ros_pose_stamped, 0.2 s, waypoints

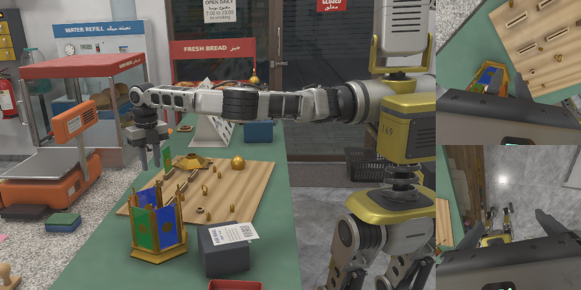R 388 -217 416, 0 0 -100, 0 -100 0, 110. L 114 718 191, 0 1 -100, 38 -92 -1, 28. Base. Camera -899 686 603, 93 -16 -34, -18 -98 -5
right_pose: {position: {x: 0.3884, y: -0.2168, z: 0.4159}, orientation: {x: -1.000, y: 0.000, z: 0.000, w: 0.000}}
right_gripper: {position: 0.1100}
left_pose: {position: {x: 0.1141, y: 0.7181, z: 0.1912}, orientation: {x: -0.981, y: -0.196, z: -0.002, w: 0.004}}
left_gripper: {position: 0.0279}
base: {forward: 0.0000, left: 0.0000, turn_left: 0.000}

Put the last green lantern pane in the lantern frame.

left_pose: {position: {x: 0.1711, y: 0.7075, z: 0.1884}, orientation: {x: -0.993, y: -0.114, z: -0.002, w: 0.004}}
base: {forward: -0.0002, left: 0.0000, turn_left: 0.000}
